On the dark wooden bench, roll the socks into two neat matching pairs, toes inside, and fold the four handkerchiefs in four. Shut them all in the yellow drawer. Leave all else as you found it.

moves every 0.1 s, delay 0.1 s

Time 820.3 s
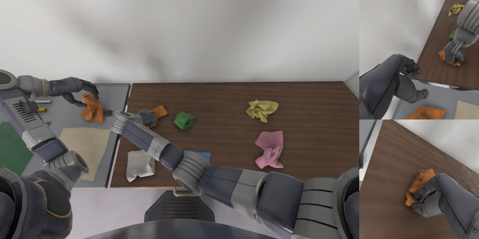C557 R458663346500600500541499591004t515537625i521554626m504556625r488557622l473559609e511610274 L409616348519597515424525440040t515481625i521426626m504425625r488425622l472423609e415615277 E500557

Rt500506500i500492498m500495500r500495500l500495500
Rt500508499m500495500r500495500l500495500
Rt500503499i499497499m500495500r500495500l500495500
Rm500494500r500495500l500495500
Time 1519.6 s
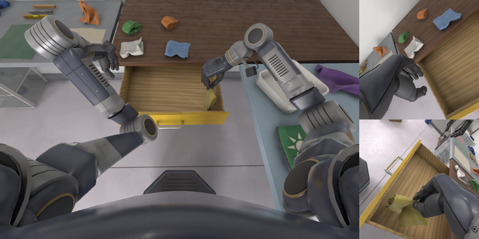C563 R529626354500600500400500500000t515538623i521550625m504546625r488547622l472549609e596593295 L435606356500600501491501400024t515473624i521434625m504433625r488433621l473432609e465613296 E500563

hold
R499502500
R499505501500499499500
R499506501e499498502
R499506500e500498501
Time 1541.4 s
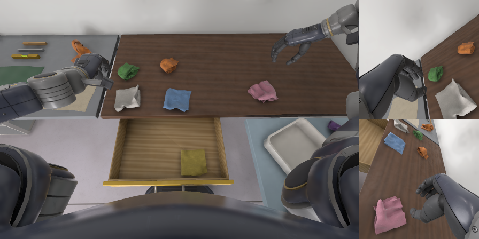C563 R602604370500600500408500540037t515521624i521573625m504573625r488574622l473576609e610569291 L432602350500592539500539408024t515473624i521434625m504433625r488433621l473432609e373541258 E500563

R501502498500509500500
R501502498500510500500
R501503499501511500500
R501504499501511500500
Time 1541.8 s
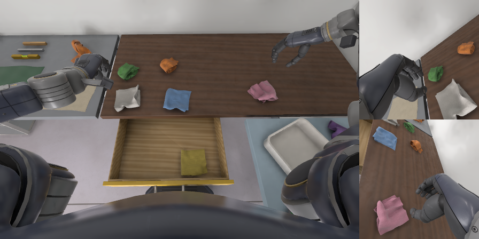C563 R603606370500600500415499553037t515521624i521573625m504573625r488574622l473576609e612573286 L432602350500592539500539408024t515473624i521434625m504433625r488433621l473432609e373541258 E500563

R502504499500511500500e505505489
R502504499500512500500
R502504498500514500500
R502505498500514500500
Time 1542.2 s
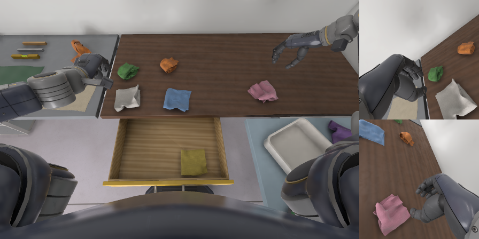C563 R604607370500600500427499568037t515521624i521573625m504573625r488574622l473576609e615576281 L432602350500592539500539408024t515473624i521434625m504433625r488433621l473432609e373541258 E500563

R502506498500514500500
R502505499500515500500
R502506499500516500500
R503506499500516500500
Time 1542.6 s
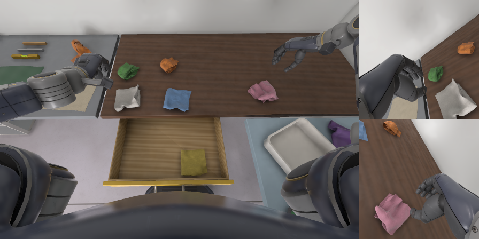C563 R605610370500600500445500583037t515521624i521573625m504573625r488574622l473576609e616580276 L432602350500592539500539408024t515473624i521434625m504433625r488433621l473432609e373541258 E500563

R502507499500516500500e502505489
R503507499500517499500
R503507499500518499500
R503508499501518500500
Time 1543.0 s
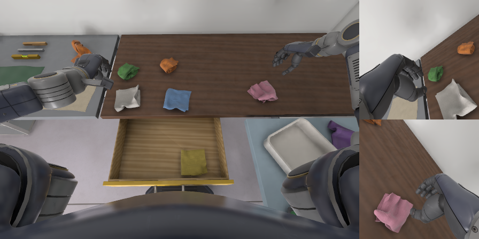C563 R606614370500600500468500595037t515521624i521573625m504573625r488574622l473576609e616583271 L432602350500592539500539408024t515473624i521434625m504433625r488433621l473432609e373541258 E500563

R503508499501518500500
R504508499500519500500
R504508499500519500500e500503497
R504509499500518500500e500502498
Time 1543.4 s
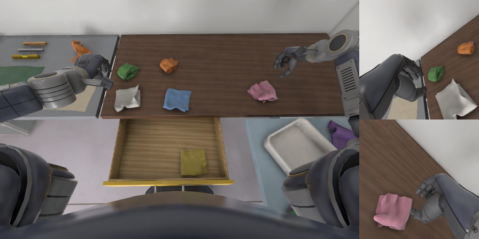C563 R608618370500600500496500600037t515521624i521573625m504573625r488574622l473576609e616586268 L432602350500592539500539408024t515473624i521434625m504433625r488433621l473432609e373541258 E500563

R504509499500518500500
R504510499500519500500
R505510500500519500500
R505509500500518500500
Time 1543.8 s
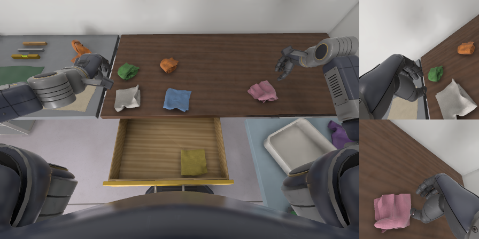C563 R610622370500600500524500597037t515521624i521573625m504573625r488574622l473576609e615588268 L432602350500592539500539408024t515473624i521434625m504433625r488433621l473432609e373541258 E500563

R504509499500517500500
R503509499500517500500
R504509500500517500500e496502507
R504510500500517500500e496501508
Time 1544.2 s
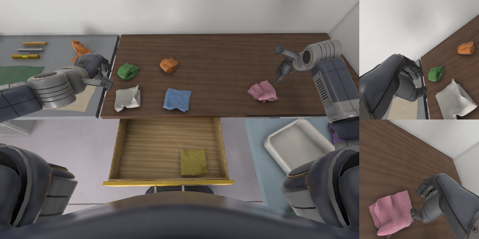C563 R612627370500600500549500587037t515521624i521573625m504573625r488574622l473576609e613590270 L432602350500592539500539408024t515473624i521434625m504433625r488433621l473432609e373541258 E500563

R503509499500516500500
R503508499500515500500
R503508499500515499500
R502508499500514500500
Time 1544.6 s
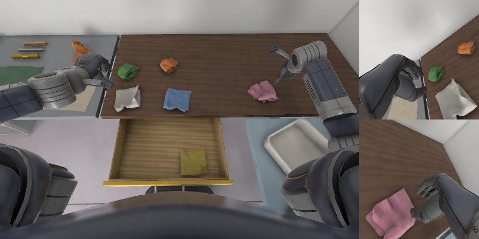C563 R614631370500600500568500573037t515521624i521573625m504573625r488574622l473576609e611592273 L432602350500592539500539408024t515473624i521434625m504433625r488433621l473432609e373541258 E500563

R502507500500513501500
R502507500499513501500
R502506499499512500500
R502506499500512500500
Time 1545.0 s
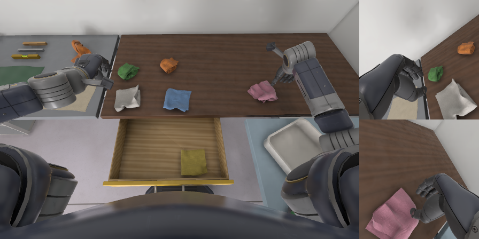C563 R615634370499600499581501558037t515521624i521573625m504573625r488574622l473576609e608593277 L432602350500592539500539408024t515473624i521434625m504433625r488433621l473432609e373541258 E500563

R501506499500511501500
R501506499499510501500e497497509
R501505499499509501500
R502504499500509500500
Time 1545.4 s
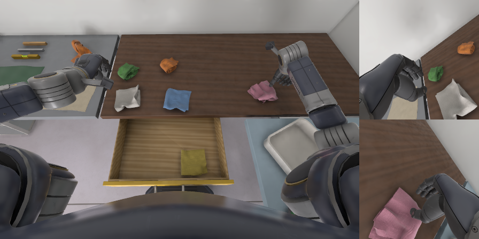C563 R615637370497600499589503545037t515521624i521573625m504573625r488574622l473576609e606593281 L432602350500592539500539408024t515473624i521434625m504433625r488433621l473432609e373541258 E500563

R501504500500509500500
R501504500500508501500
R501504499500507501500
R501504499500507500500
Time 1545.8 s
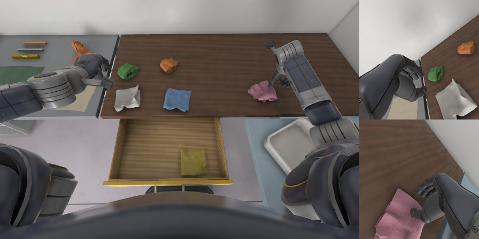C563 R616639370496600499594504533037t515521624i521573625m504573625r488574622l473576609e604593283 L432602350500592539500539408024t515473624i521434625m504433625r488433621l473432609e373541258 E500563

R501503499500507500500
R501503499500506501500
R501503499499506501500
R500503499499506500500
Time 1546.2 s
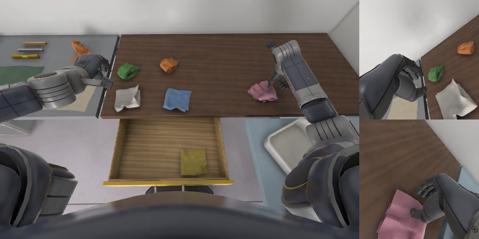C563 R616641370495600499597505523037t515521624i521573625m504573625r488574622l473576609e603593286 L432602350500592539500539408024t515473624i521434625m504433625r488433621l473432609e373541258 E500563

R500502499500504500500
R500500499
hold
hold
hold
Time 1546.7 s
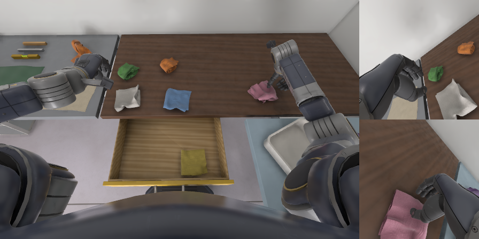C563 R616642370495600499598505520037t515521624i521573625m504573625r488574622l473576609e602593287 L432602350500592539500539408024t515473624i521434625m504433625r488433621l473432609e373541258 E500563

hold
R501500500
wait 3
R500500499
R500502500
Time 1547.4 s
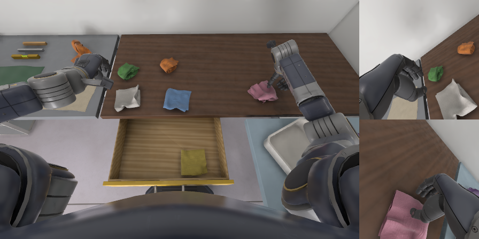C563 R616642371495600499598505520037t515521624i521573625m504573625r488574622l473576609e602593287 L432602350500592539500539408024t515473624i521434625m504433625r488433621l473432609e373541258 E500563

R500504500
R500505500
R500506499
R500507499
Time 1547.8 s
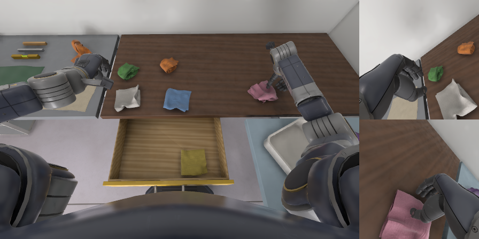C563 R617644371495600499598505520037t515521624i521573625m504573625r488574622l473576609e601594287 L432602350500592539500539408024t515473624i521434625m504433625r488433621l473432609e373541258 E500563

R500507500
R500506500
R500505500
R500503499501500500500
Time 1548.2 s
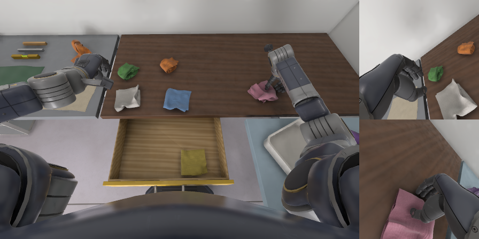C563 R617647371495600499598505520037t515521624i521573625m504573625r488574622l473576609e600595287 L432602350500592539500539408024t515473624i521434625m504433625r488433621l473432609e373541258 E500563

hold
R500500499
hold
hold
hold
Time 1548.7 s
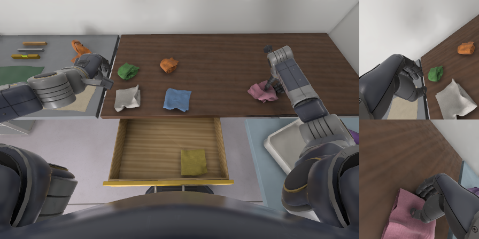C563 R616648371495600499598505520037t515521624i521573625m504573625r488574622l473576609e600595287 L432602350500592539500539408024t515473624i521434625m504433625r488433621l473432609e373541258 E500563

R500500499
R500501499
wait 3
Rt500505500i500495500m500496500r500495500l500496500
hold
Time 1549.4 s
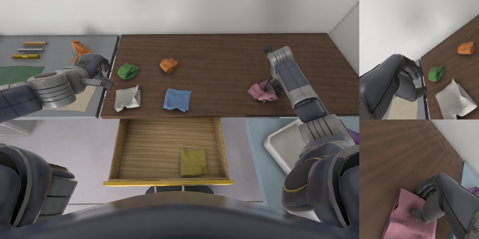C563 R616648371495600499598505520037t515521624i521573625m504573625r488574622l473576609e600595287 L432602350500592539500539408024t515473624i521434625m504433625r488433621l473432609e373541258 E500563

Rt500505500i500495500m500496500r500494500l500496500
Rt500504500i500495500m500496500r500494500l500496500
R500500499t500504500i500495500m500496500r500494500l500495500
R500501499t500504500i500495500m500496500r500494500l500495500
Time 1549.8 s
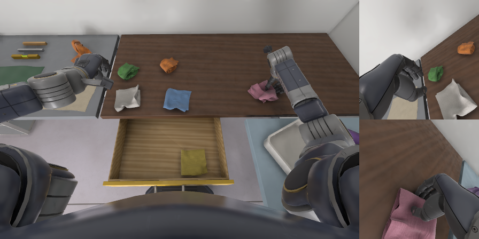C563 R616648371495600499598505520025t515527624i521566625m504567625r488566622l473570609e600595287 L432602350500592539500539408024t515473624i521434625m504433625r488433621l473432609e373541258 E500563

R500502499t500505500i500495500m500496500r500494500l500495500
Ri500494500m500496500r500494500l500495500
R499502499t500505500i500494500m500495500r500494500l500494500
Rt500506499i500493499m500495500r500494500l500494500
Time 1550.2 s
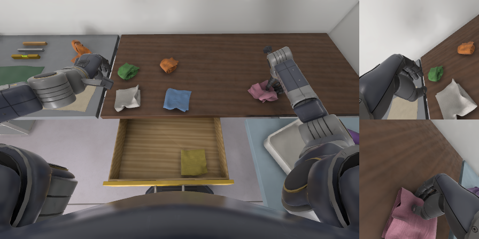C563 R617649371495600499598505520016t515530625i521561626m504562625r488558622l472563609e600595287 L432602350500592539500539408024t515473624i521434625m504433625r488433621l473432609e373541258 E500563

Rt500506499i500493499m500495500r500494500l500494500
R500503498t500506499i500493499m500495500r500494499l500494500
Rt500506500i500493500m500495500r500494499l500494500
Rt500506500i500493499m500495500r500495500l500494500
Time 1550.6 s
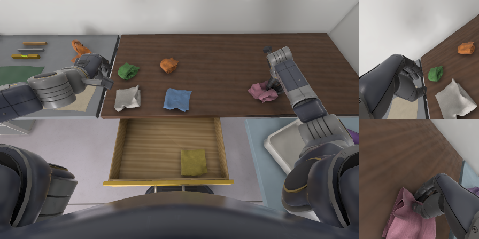C563 R617649372495600500598505520007t515534625i521556626m504556625r488551622l472556610e600595287 L432602350500592539500539408024t515473624i521434625m504433625r488433621l473432609e373541258 E500563

Rt500501500i500491498m500495500l500494500
Rt500500499m500494500
Ri500496499m500494499
R499503499t501511497i499495498m500498498
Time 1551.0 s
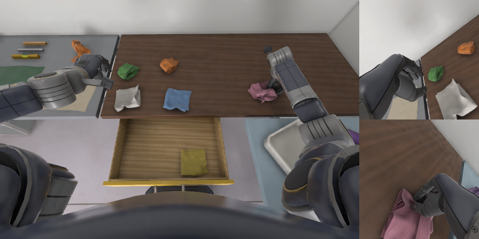C563 R617648372495600500598504520003t514533625i522550626m504551626r488547622l472549610e600595287 L432602350500592539500539408024t515473624i521434625m504433625r488433621l473432609e373541258 E500563

Rt503527491i498487495m501496497
Rt505539482i497480490m501493495
Rt507540478i497478489m501491495
hold
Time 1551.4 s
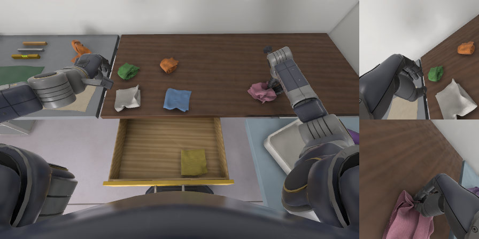C563 R617649372495600499598505520000t514538624i522549625m504550625r488547622l472549610e600595287 L432602350500592539500539408024t515473624i521434625m504433625r488433621l473432609e373541258 E500563

Rt507538478
R499503498t507539479i496477488m500489495
hold
hold
Rt506538478
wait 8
R500504499
hold
R500503498
hold
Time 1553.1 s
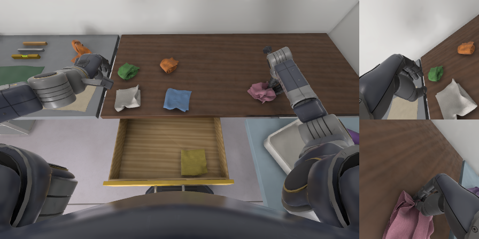C563 R617649372495600500598505520000t514539624i522550625m505550625r488547622l472549610e600595287 L432602350500592539500539408024t515473624i521434625m504433625r488433621l473432609e373541258 E500563

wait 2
R499501498
R499498498
R499494498
R498489498
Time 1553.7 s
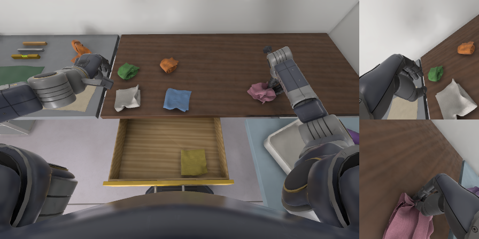C563 R616648371495600499598505520000t514540624i522549625m505550625r488547622l472549610e600595287 L432602350500592539500539408024t515473624i521434625m504433625r488433621l473432609e373541258 E500563

R498486498
R498485499
R498487499499500501500
R498489499
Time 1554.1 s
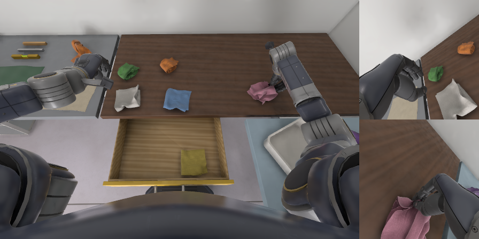C563 R615642371495600499598505520000t514540624i522549625m505550625r488547622l472549610e601594287 L432602350500592539500539408024t515473624i521434625m504433625r488433621l473432609e373541258 E500563

R498491499
R499492499
hold
hold
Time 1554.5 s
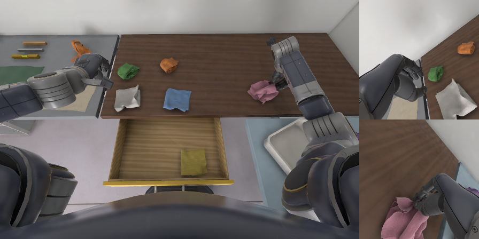C563 R615639371494600499598506520000t514540624i522549625m505550625r488547622l472549610e601593288 L432602350500592539500539408024t515473624i521434625m504433625r488433621l473432609e373541258 E500563

hold
R500499499
Re490511501
Re482520501
Re479520502
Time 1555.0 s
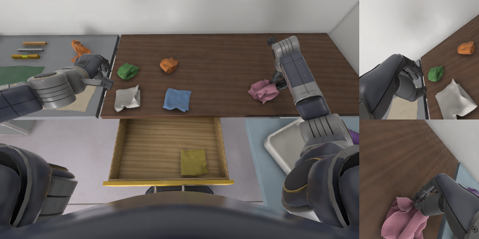C563 R615639371494600499598506520000t514540624i522549625m505550625r488547622l472549610e597597288 L432602350500592539500539408024t515473624i521434625m504433625r488433621l473432609e373541258 E500563

Re479517503
Re479515503
Re479514504
Re478512505
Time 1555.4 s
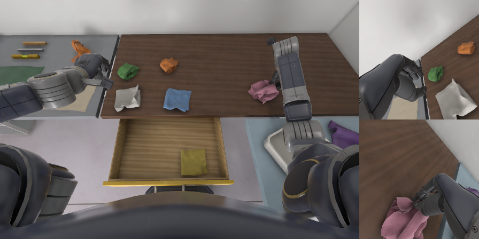C563 R615639371494600498598506520000t514540624i522549625m505550625r488547622l472549610e588604289 L432602350500592539500539408024t515473624i521434625m504433625r488433621l473432609e373541258 E500563

Re478510505
Re478508505
Re478507506
Re478506506
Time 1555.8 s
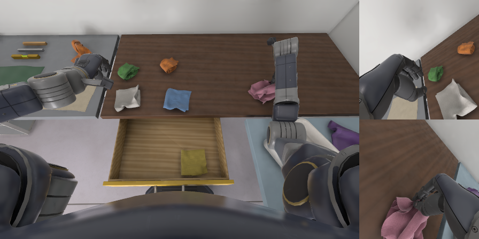C563 R615639371494600498598506520000t514540624i522549625m505550625r488547622l472549610e579609291 L432602350500592539500539408024t515473624i521434625m504433625r488433621l473432609e373541258 E500563

Re478505507
Re478503507
Re478501507
Re478500507
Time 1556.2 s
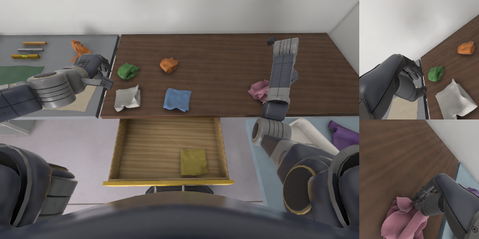C563 R615639371494600498598506520000t514540624i522549625m505550625r488547622l472549610e569610294 L432602350500592539500539408024t515473624i521434625m504433625r488433621l473432609e373541258 E500563

Re479499508
Re479498508
Re479496509
Re479495509
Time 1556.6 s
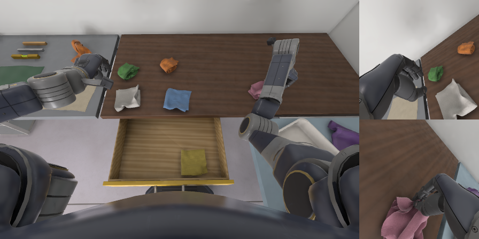C563 R615639371494600498598506520000t514540624i522549625m505550625r488547622l472549610e560609297 L432602350500592539500539408024t515473624i521434625m504433625r488433621l473432609e373541258 E500563

Re479493509
Re479492509
Re479490510
Re480489510
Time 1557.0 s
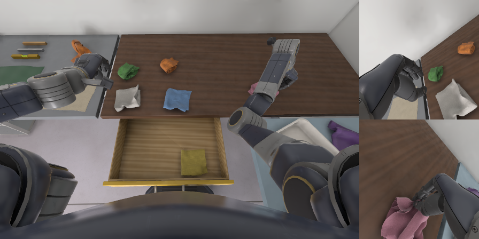C563 R615639371494600498598506520000t514540624i522549625m505550625r488547622l472549610e551606301 L432602350500592539500539408024t515473624i521434625m504433625r488433621l473432609e373541258 E500563

Re481487510
Re481485510
Re482483511
Re483482511
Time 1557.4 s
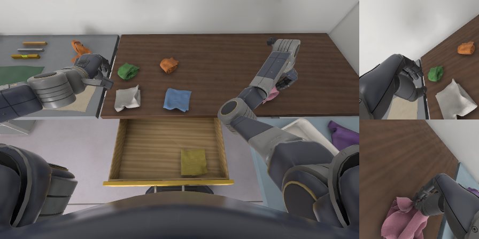C563 R615639371494600499598506520000t514540624i522549625m505550625r488547622l472549610e542600306 L432602350500592539500539408024t515473624i521434625m504433625r488433621l473432609e373541258 E500563

R500497499500500499500e487485508
R499492499e492492504
R498489498500500499500e495496502
R497488498500500499500
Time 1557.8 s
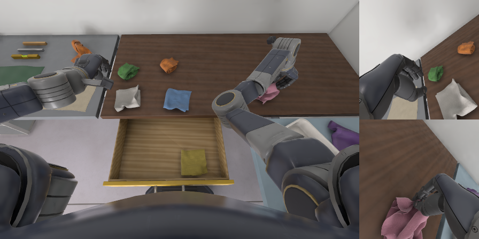C563 R614636371496600499598505520000t514540624i522549625m505550625r488547622l472549610e538596308 L432602350500592539500539408024t515473624i521434625m504433625r488433621l473432609e373541258 E500563

R497488499
R497488499501500499500
R496488498501500498500
R495487498
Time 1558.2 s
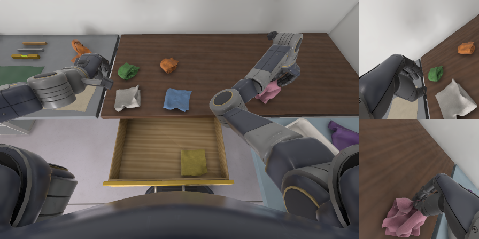C563 R613631370498600500598502520000t514540624i522549625m505550625r488547622l472549610e536595308 L432602350500592539500539408024t515473624i521434625m504433625r488433621l473432609e373541258 E500563

R495487498500500499500
R495487498
R494488498500500499500
R493488498500501498500
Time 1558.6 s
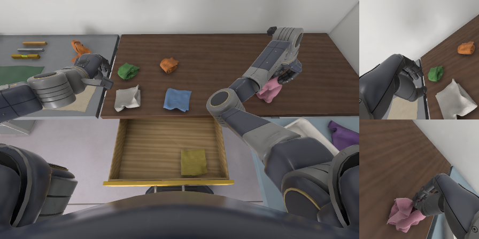C563 R610626370499600500598501520000t514540624i522549625m505550625r488547622l472549610e534594308 L432602350500592539500539408024t515473624i521434625m504433625r488433621l473432609e373541258 E500563

R492487497
R491486496500502500500
R489485495
R488484493500502500500
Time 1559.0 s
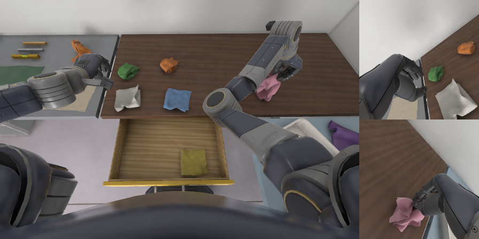C563 R606620369500600500598500518000t514540624i522549625m505550625r488547622l472549610e530593308 L432602350500592539500539408024t515473624i521434625m504433625r488433621l473432609e373541258 E500563

R486484491500502500500
R484485490500503500500
R483487489500503500500e486497496
R483490488500503500500
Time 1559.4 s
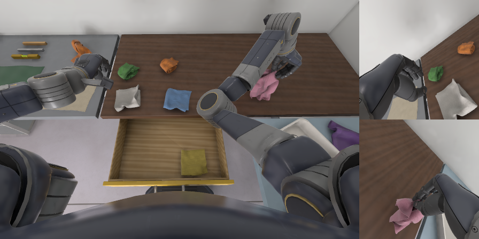C563 R599613365501600500599499514000t514540624i522549625m505550625r488547622l472549610e525593306 L432602350500592539500539408024t515473624i521434625m504433625r488433621l473432609e373541258 E500563

R482494488500502501500
R481497488500502501500
R481499487
R480500486500501500500
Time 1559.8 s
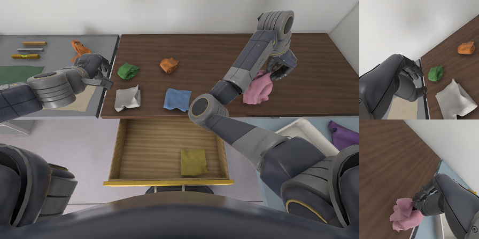C563 R590612360500600500599500511000t514540624i522549625m505550625r488547622l472549610e519594302 L432602350500592539500539408024t515473624i521434625m504433625r488433621l473432609e373541258 E500563

R478500485
R477500484499502500500
R477500483
R477500482500501500500e485505483
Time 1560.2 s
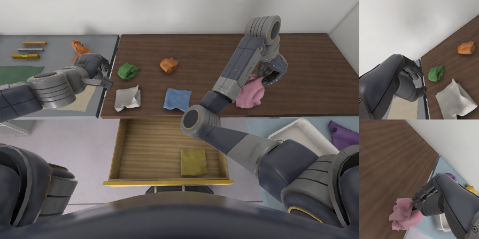C563 R580612353501600500600499509000t514540624i522549625m505550625r488547622l472549610e513598295 L432602350500592539500539408024t515473624i521434625m504433625r488433621l473432609e373541258 E500563

R476500482500501500500
R475500481500502501500
R475499480500502501500e484502480
R474499480e484501479
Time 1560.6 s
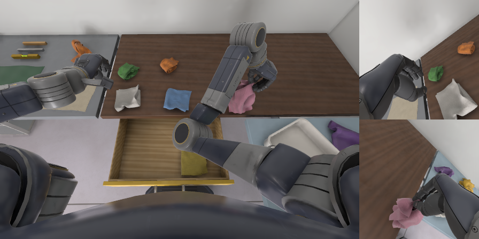C563 R569611346500600501600500507000t514540624i522549625m505550625r488547622l472549610e507600286 L432602350500592539500539408024t515473624i521434625m504433625r488433621l473432609e373541258 E500563

R473500480499502500500e487504478
R474500480e488503478
R474500481500502500500e483497477
R474500481e481493476
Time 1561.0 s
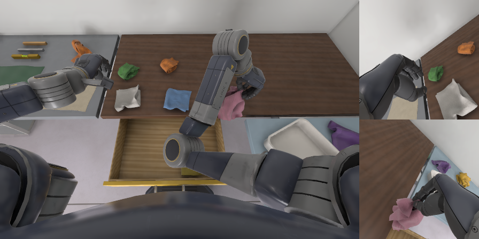C563 R556612337501600501600499505000t514540624i522549625m505550625r488547622l472549610e500601275 L432602350500592539500539408024t515473624i521434625m504433625r488433621l473432609e373541258 E500563

R473500482499502501500e480489476
R474500483e478485475
R474500483500501500500e481486474
R474500483500501500500e484487473
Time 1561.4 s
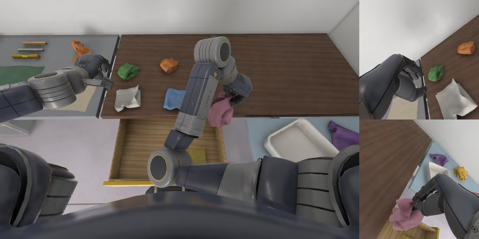C563 R544612330500600500600500503000t514540624i522549625m505550625r488547622l472549610e491596263 L432602350500592539500539408024t515473624i521434625m504433625r488433621l473432609e374541258 E500563

R474502483e487488474
R474504483e488487473
R474505483e490488473
R474506484e495494476
